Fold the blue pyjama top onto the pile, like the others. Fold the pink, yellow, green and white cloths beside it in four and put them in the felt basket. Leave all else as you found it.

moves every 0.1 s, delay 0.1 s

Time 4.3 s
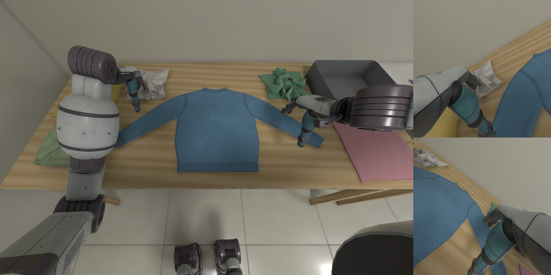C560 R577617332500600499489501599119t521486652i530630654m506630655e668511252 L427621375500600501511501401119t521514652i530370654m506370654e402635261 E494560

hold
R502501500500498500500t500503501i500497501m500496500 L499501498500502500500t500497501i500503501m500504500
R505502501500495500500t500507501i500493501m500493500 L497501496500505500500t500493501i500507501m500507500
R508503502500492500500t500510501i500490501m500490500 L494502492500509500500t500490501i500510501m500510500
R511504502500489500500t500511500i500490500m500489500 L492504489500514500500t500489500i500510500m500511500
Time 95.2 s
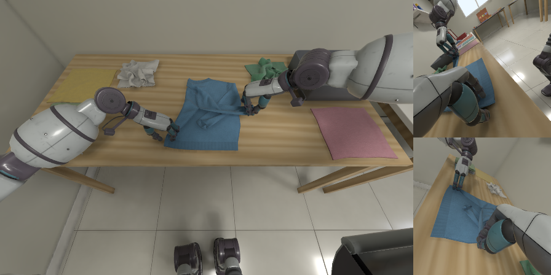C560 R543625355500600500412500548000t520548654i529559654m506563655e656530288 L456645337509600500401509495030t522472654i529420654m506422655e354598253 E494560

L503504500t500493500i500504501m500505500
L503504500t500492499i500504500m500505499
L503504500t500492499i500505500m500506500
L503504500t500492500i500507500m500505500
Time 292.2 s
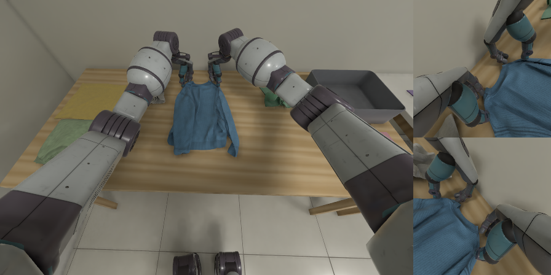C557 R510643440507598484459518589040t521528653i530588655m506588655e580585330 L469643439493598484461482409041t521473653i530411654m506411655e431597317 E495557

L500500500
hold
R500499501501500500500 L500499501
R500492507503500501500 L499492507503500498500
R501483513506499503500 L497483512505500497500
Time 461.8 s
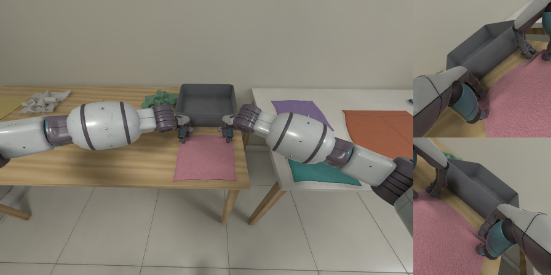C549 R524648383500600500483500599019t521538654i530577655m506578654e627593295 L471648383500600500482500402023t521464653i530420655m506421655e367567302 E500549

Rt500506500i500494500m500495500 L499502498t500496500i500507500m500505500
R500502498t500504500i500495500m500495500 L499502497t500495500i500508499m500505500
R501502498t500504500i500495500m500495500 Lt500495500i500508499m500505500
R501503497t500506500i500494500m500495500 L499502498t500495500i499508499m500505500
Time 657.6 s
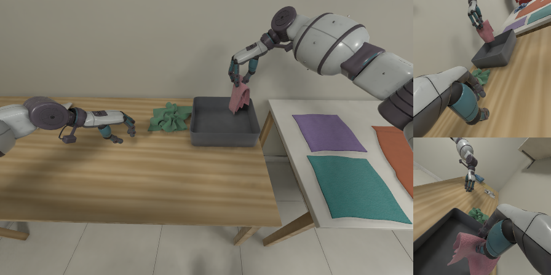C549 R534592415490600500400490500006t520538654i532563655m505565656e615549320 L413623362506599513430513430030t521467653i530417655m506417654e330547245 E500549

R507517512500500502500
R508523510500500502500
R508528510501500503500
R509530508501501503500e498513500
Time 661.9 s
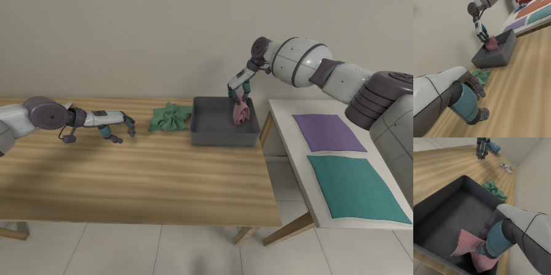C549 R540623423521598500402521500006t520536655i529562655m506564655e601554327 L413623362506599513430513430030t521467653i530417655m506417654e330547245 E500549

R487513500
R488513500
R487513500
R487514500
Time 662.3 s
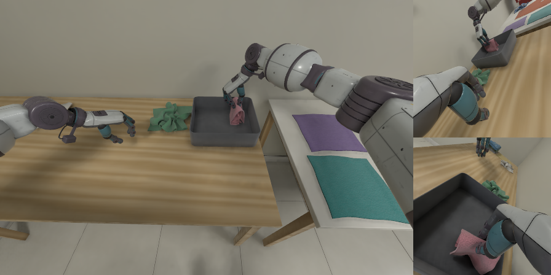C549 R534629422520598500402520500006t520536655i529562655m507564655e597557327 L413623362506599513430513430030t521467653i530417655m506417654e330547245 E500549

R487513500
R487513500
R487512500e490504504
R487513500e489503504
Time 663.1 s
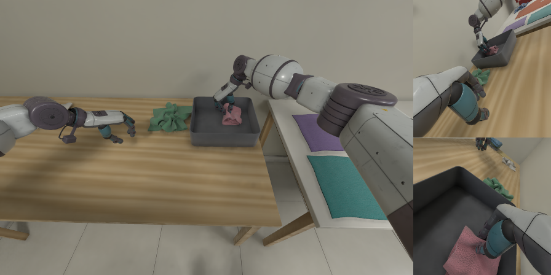C549 R523640423521598500402521500006t520536655i529562655m507564655e588563330 L413623362506599513430513430030t521467653i530417655m506417654e330547245 E500549

R496503500
hold
hold
hold
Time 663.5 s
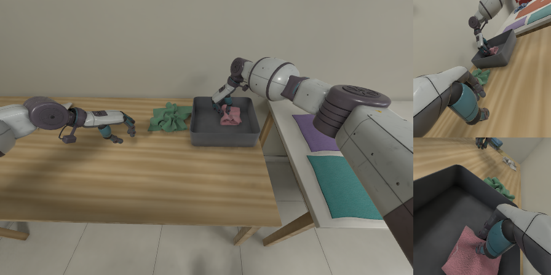C549 R521642422521598501402521500006t520536655i529562655m507564655e587564330 L413623362506599513430513430030t521467653i530417655m506417654e330547245 E500549

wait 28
R501496500
R501491500
R502485501500500501500
R503482500499500502500
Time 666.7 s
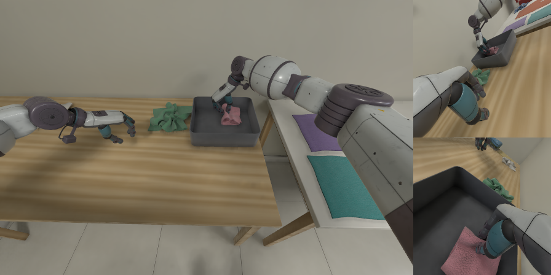C549 R521639422520598501402520500006t520536655i529562655m507564655e588563330 L413623362506599513430513430030t521467653i530417655m506417654e330547245 E500549

R504481500
R504481500500500502500e509490499
R505481500
R506481500500500501500
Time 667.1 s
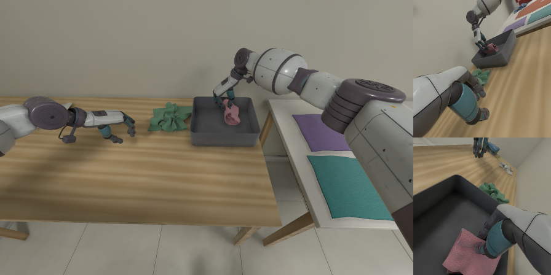C549 R523631422517598500402517500006t520536655i529562655m507564655e590559329 L413623362506599513430513430030t521467653i530417655m506417654e330547245 E500549

R505480499500500502500
R507481499
R508482500499500501500
R507482501499500501500
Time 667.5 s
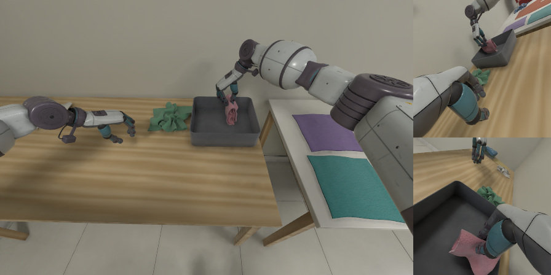C549 R525623422516599500401516500006t520536655i529562655m507564655e594556329 L413623362506599513430513430030t521467653i530417655m506417654e330547245 E500549

R507485500500500501500
R506489500
Re503495499
hold
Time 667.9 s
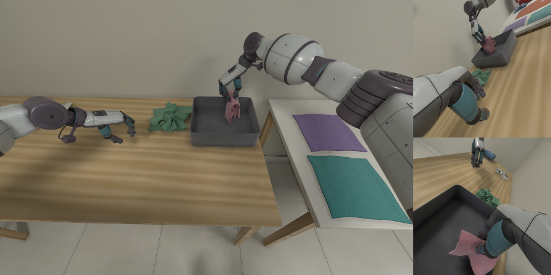C549 R528617422514599500401514500006t520536655i529562655m507564655e597554328 L413623362506599513430513430030t521467653i530417655m506417654e330547245 E500549

hold
hold
hold
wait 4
R497501500500500501500
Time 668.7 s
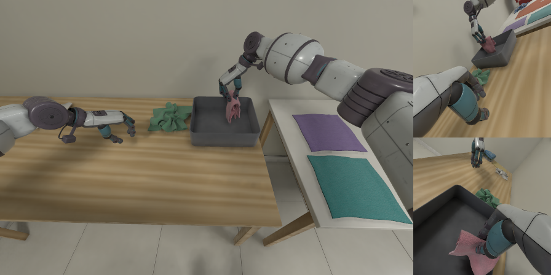C549 R528617422514599500401514500006t520536655i529562655m507564655e597553328 L413623362506599513430513430030t521467653i530417655m506417654e330547245 E500549

R493503500
R489507500500500502500
R486509500500500502500
R486510500500500503500
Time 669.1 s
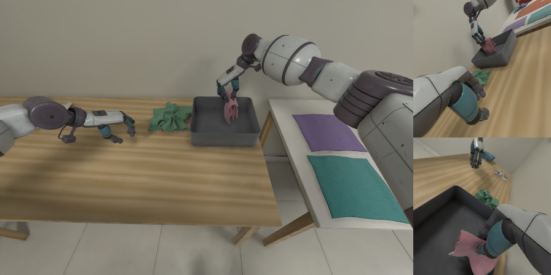C549 R524619422512599500401512500006t520536655i529562655m507564655e596554329 L413623362506599513430513430030t521467653i530417655m506417654e330547245 E500549

R486510500500500503500
R487511500500500503500
R487512500501500504500
R488512500501501504500m500487494
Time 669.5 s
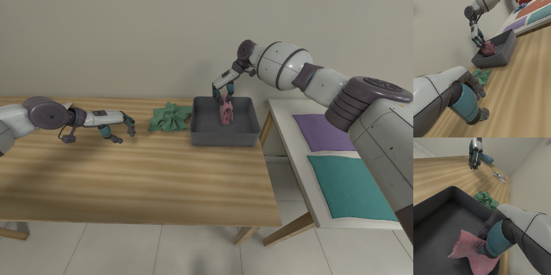C549 R518624422508600500400508499006t520537655i529562655m507564655e592558329 L413623362506599513430513430030t521467653i530417655m506417654e330547245 E500549

R488512500500501504500e495507501
R488512500500500504500
R487513500500500504500
R487513500500500505500
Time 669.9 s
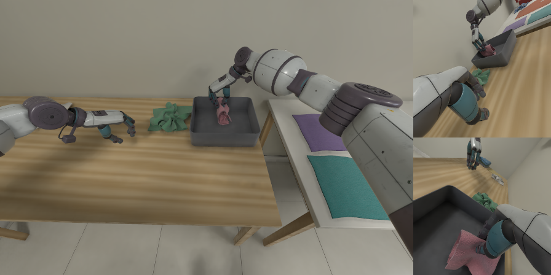C549 R513629422502600500400502500006t520537655i529562655m507564656e590562329 L413623362506599513430513430030t521467653i530417655m506417654e330547245 E500549

R487512501500500506500
R488512500501500506500
R487512500501500506500
R487511500500500506500
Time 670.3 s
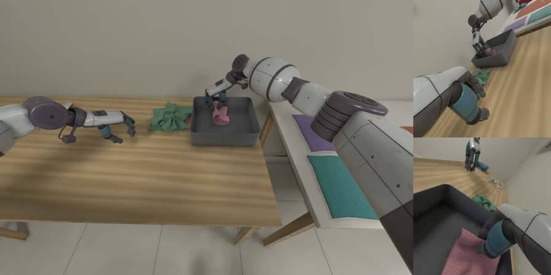C549 R507634422494600500400494500006t520537655i529563655m507565656e587567329 L413623362506599513430513430030t521467653i530417655m506417654e330547245 E500549

R487511500500500506500
R488510500500500507500
R488510500500500507500
R488509500500500507500
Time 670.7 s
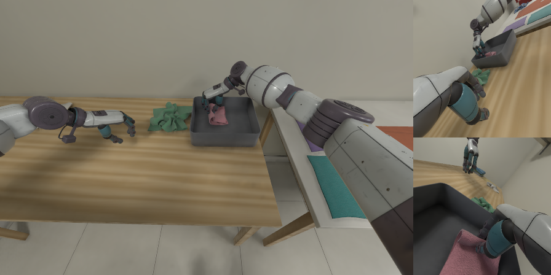C549 R501639422485599500401485500006t520537655i529563655m507565657e584573328 L413623362506599513430513430030t521467653i530417655m506417654e330547245 E500549

R487508500501500506500
R491506500501501505500
R493503500500501504500e497503500
R497502500500500503500e498500501
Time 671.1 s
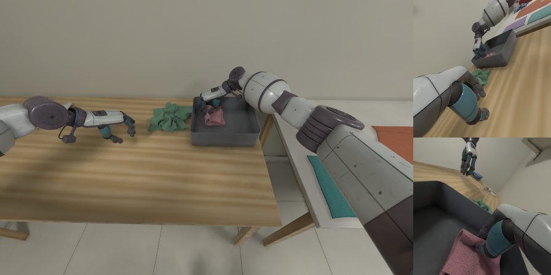C549 R496641422477597500403477500006t520538655i529563655m507565657e581578327 L413623362506599513430513430030t521467653i530417655m506417654e330547245 E500549

Re499500501
hold
hold
R500500500500500499500
Rt503526491i500488495m499494495
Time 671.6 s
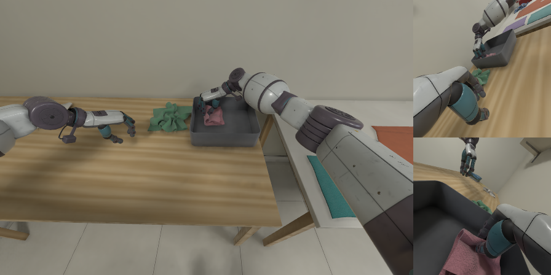C549 R495642423476597500403476500006t520538655i529563655m507565657e581578327 L413623362506599513430513430030t521467653i530417655m506417654e330547245 E500549

R500499500500500499500t502508497i500507500m499511500
R500500500500500498500t501494498i500518500m499517498
R500499500t501491499i500520499m500514499
R500499500500500499500t501490500i500518498m500513498
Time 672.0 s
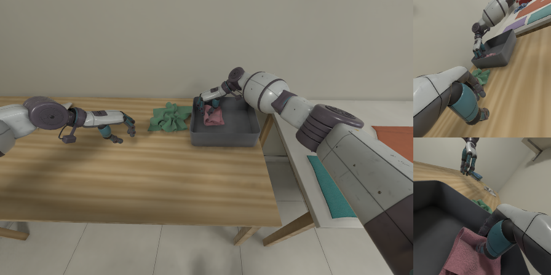C549 R496642423478598500402478500014t520539653i530572656m506575656e580577328 L413623362506599513430513430030t521467653i530417655m506417654e330547245 E500549

R501499500500500499500i500509499m500506499
R501499500500500498500t500499500i500501500m500502499
Rm500499500
R501499500500500498500
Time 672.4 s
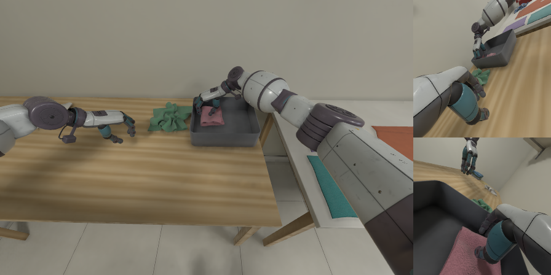C549 R496642422480598500402480500037t521530653i530588654m506586654e581576328 L413623362506599513430513430030t521467653i530417655m506417654e330547245 E500549

Rt500504500i500500499
R500499500500500499500t501507499i500498499m500499499
Rt501508499i500497499m500498499
R500500500i500498500
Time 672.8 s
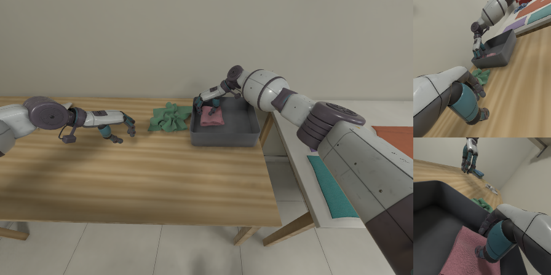C549 R496641422482598500402482500032t522533653i530585654m506585654e581575328 L413623362506599513430513430030t521467653i530417655m506417654e330547245 E500549

Rt499495501i500501501m500501501
Rt499493501
hold
hold
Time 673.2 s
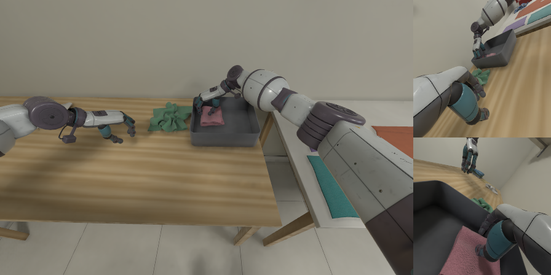C549 R496641422482598500402482500031t522534653i530585654m506585654e581575328 L413623362506599513430513430030t521467653i530417655m506417654e330547245 E500549

hold
R500495500
R500488500
R500480500
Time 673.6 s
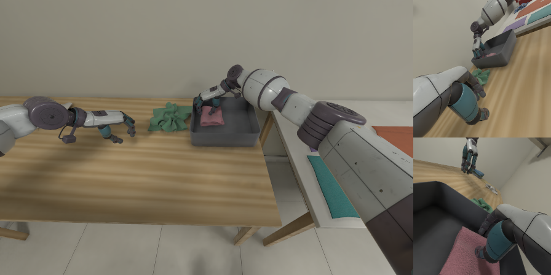C549 R496640422482598500402482500034t521531653i530585655m506585655e581575328 L413623362506599513430513430030t521467653i530417655m506417654e330547245 E500549

R500476500
R501474500
R500474499
R500474496e511486501
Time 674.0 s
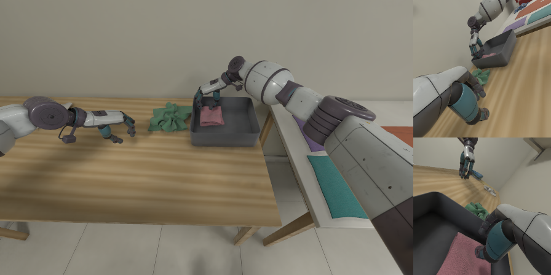C549 R496630422482598501402482500034t521531653i530585655m506585655e584571329 L413623362506599513430513430030t521467653i530417655m506417654e330547245 E500549

R501475494
R502474492
R502477489
R502481491
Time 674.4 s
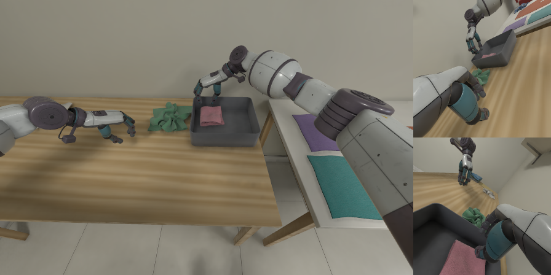C549 R497619419483598501402483500034t521531653i530585655m506585655e589566329 L413623362506599513430513430030t521467653i530417655m506417654e330547245 E500549

R501486493499500500500
R500492496
hold
hold
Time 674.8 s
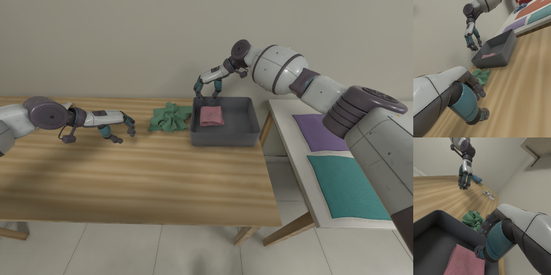C549 R497614417483599500401483500034t521531653i530585655m506585655e593564328 L413623362506599513430513430030t521467653i530417655m506417654e330547245 E500549

hold
B500501500
B499504500
B498509501
B497515501
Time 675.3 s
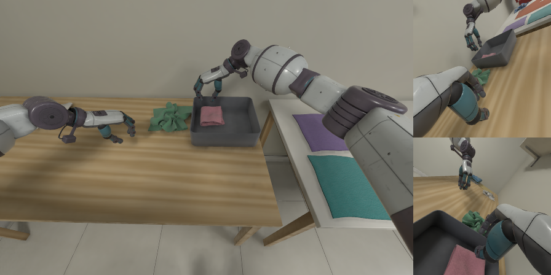C549 R497614417483598500402483500034t521531653i530585655m506585655e593564328 L413623361506599513430513430030t521467653i530417655m506417654e330547245 E500549

B496520501
B495524502
B494527502
B493530502
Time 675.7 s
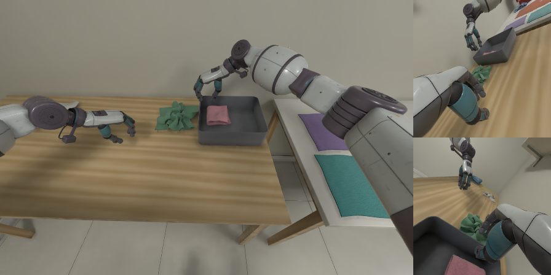C549 R497614417483598500402483500034t521531653i530585655m506585655e595564328 L413623362506599513430513430030t521467653i530417655m506417654e331547245 E500549

B492533502
B492536503
B492537503
B492538503
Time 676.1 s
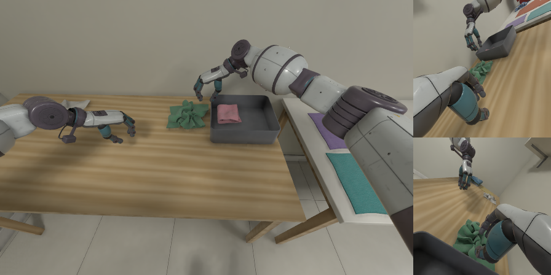C549 R497614417483598500402483500034t521531653i530585655m506585655e595564328 L413623362506599513430513430030t521467653i530417655m506417654e332547246 E500549

B492538503
B492537503
B492535502
B493533502
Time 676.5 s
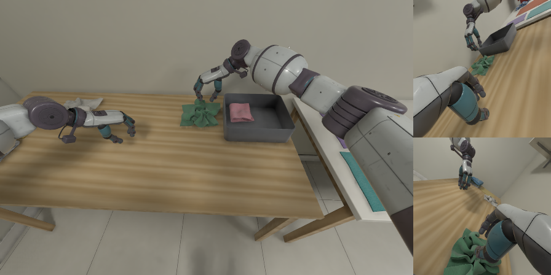C549 R497614417483599500401483500034t521531653i530585655m506585655e595564328 L413623362506599513430513430030t521467653i530417655m506417654e332547245 E500549

B494531502
B494528502
B494524502
B495520502
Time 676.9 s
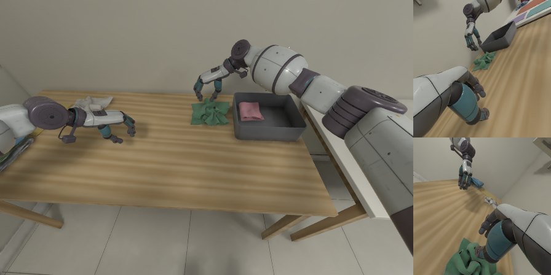C549 R497614417483599500401483500034t521531653i530585655m506585655e595564328 L413623361506599513430513430030t521467653i530417655m506417654e332547245 E500549

B497516501
B498511501
B499506500
hold
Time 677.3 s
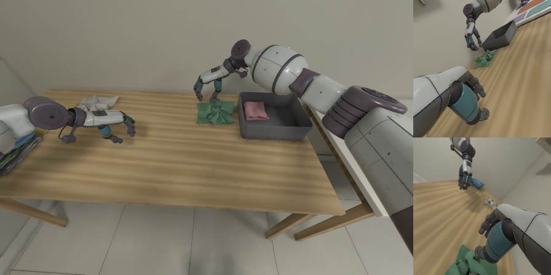C549 R497614417483599500401483500034t521531653i530585655m506585655e594564328 L413623362506599513430513430030t521467653i530417655m506417654e331547245 E500549

hold
hold
R500500500
hold
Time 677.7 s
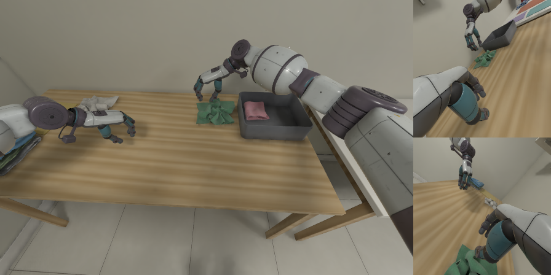C549 R497614417483598500402483500034t521531653i530585655m506585655e593564328 L413623362506599513430513430030t521467653i530417655m506417654e330547245 E500549

hold
hold
hold
R504499502500503500500t500498500i500501500m500501500 L505499505500499500500t500502500i500498500m500498500
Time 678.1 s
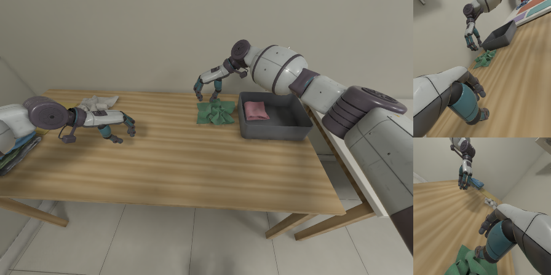C549 R497614417483598500402483500034t521531653i530585655m506585655e593564328 L413623362506599513430513430030t521467653i530417655m506417654e330547245 E500549

R507498504500506499500t500496500i500504500m500504500 L510497511500498500500t500505500i500495500m500495500
R511498507500509499500t500496500 L517496518499496500500t500506500i500494500m500494500
R514498509499512499500 L521495523499495500500t500504500m500496500
R516498509499514499500 L523495525499495501500
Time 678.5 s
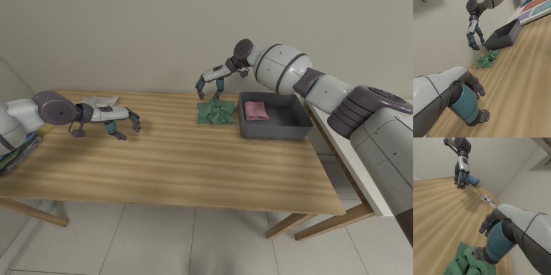C549 R501613419484599501402484510041t521528653i530589655m506589655e596563327 L418622367506599512433513427040t521472653i530412655m506411654e332548250 E500549

R515497510500514499500 L523495526499495501500
R514497510500514499500 L523495526499495500500
R514497510500514498500e513490496 L522495525500495500500
R514498511500513498500e511488497 L521496525500495501500
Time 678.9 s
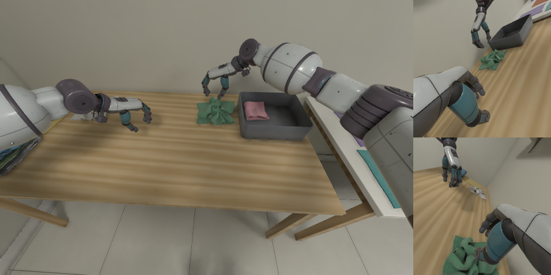C549 R507612423487599503406486531042t521527653i530589655m506589655e602561325 L428620378505599510439511422042t521473653i530411655m506411654e337551264 E500549

R514498511500513499500 L522497526500495501500e516502531
R513500511499514499500 L522498526500495500500
R513499512500514498500 L522498526499495500500
R512499512500513498500 L521498526499495501500
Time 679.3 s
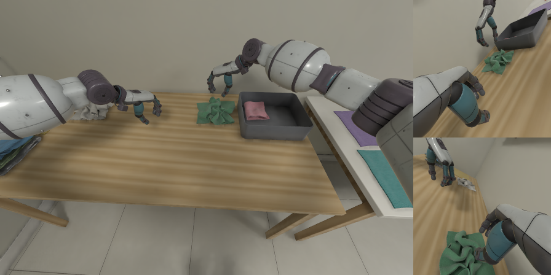C549 R513612428490599504414489549042t521527653i530589655m506589655e606556323 L437618389503600509445510417042t521473653i530411655m506411654e343553276 E500549

R512499512500513499500 L521498526500495501500
R512500512500514499500 L522499527500495500500
R512499513500514499500 L522500529499495500500e523502529
R512500514499513499500 L523501531499495501500e526500531
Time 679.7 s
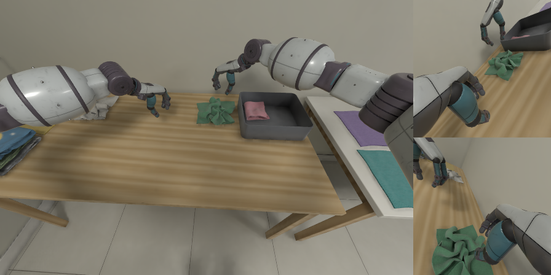C549 R518611434493600506425491566042t521527653i530589655m506589655e608553323 L446618401503600507451508413042t521473653i530411655m506411654e352555289 E500549

R513501517499513499500e496489503 L524501533500495501500
R513501518499514499500 L525501535500495500500
R513501519499514499500 L525501535499495500500
R513503518499513499500 L524503535499495500500
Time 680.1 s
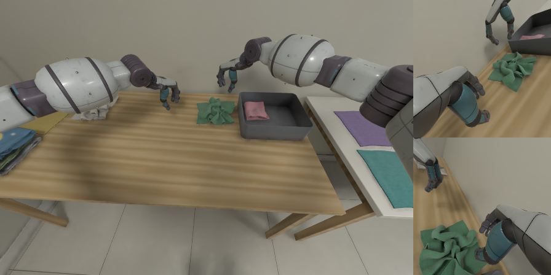C549 R524612441495600504440493580042t521527653i530589655m506589655e606549324 L456618415502600506457506410042t521473653i530411655m506411654e364556303 E500549

R513502519499513499500 L524503536500495501500
R513503519499514499500 L524503536500495501500
R512504519499514499500 L524503535500495501500e538500525
R511504519499514499500 L522504533500494500500e538499524
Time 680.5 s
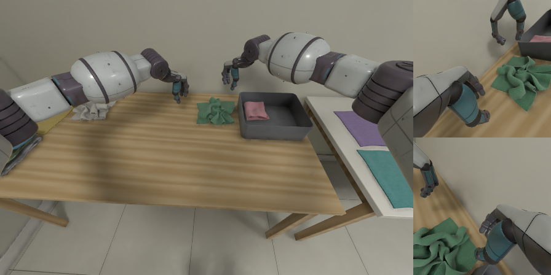C549 R530613449497600503457496590042t521527653i530589655m506589655e602548327 L467619430501600503464503407042t521473653i530411655m506411654e380558315 E500549

R509504518499514499500 L522504532500494500500e539500522
R509505516500514498500 L520505530499495501500e540501519
R507506514500513498500 L520505528499495501500e540501517
R506506512499513499500 L519506525500495500500e537502515
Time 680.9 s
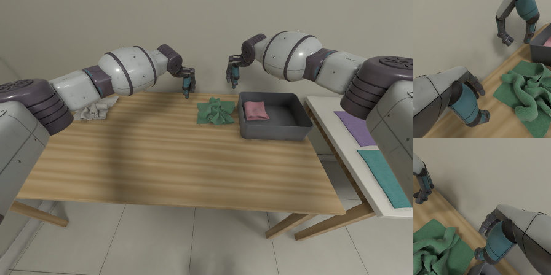C549 R533615457498600502477498597042t521527653i530589655m506589655e595547329 L476621444500600501472501404042t521473653i530411655m506411654e397558325 E500549

R504507510499513499500 L517507522500495500500
R502508507499511499500 L514508519500496501500
R500511505499508499500 L513510516500497501500
R500522503500505499500e489506503 L511518513
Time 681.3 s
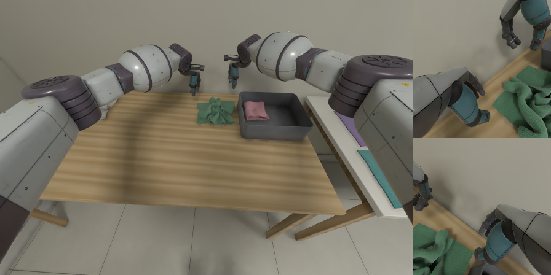C549 R535618460499600500494500600042t521527653i530589655m506589655e589547332 L483624453500600499478499402042t521473653i530411655m506411654e413558330 E500549

R500532503 L510525511
R499542502 L509532509
R500546502 L508535508
R500540501 L506530506
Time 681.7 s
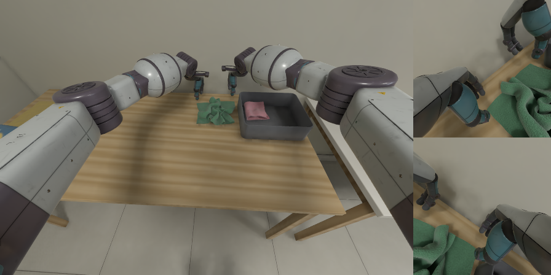C549 R535633462500600500497500600042t521527653i530589655m506589655e584553333 L487635457500600499479499402042t521473653i530411655m506411654e425563332 E500549

R500528501 L504521504
R500513500 L502510501
R499504499
hold
